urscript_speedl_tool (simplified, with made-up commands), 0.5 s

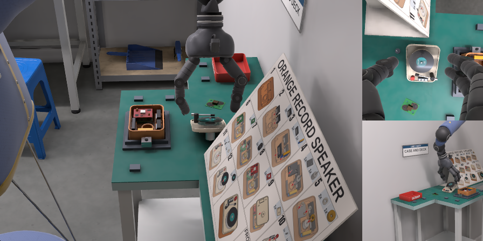R 70 617 909, 1 91 -41, -100 0 -3, 95, tips 0 -60 177, 15 58 178, -15 58 178. Camera 1505, 0 59 81, 100 0 0

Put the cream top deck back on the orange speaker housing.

speedl(in_tool([-0.012, 0.000, 0.027, 0.00, 0.00, 0.01]), a=5)
rq_move(95)
set_thumb([0.000, 0.000, 0.000])
set_index([0.000, 0.000, 0.000])
set_middle([0.000, 0.000, 0.000])
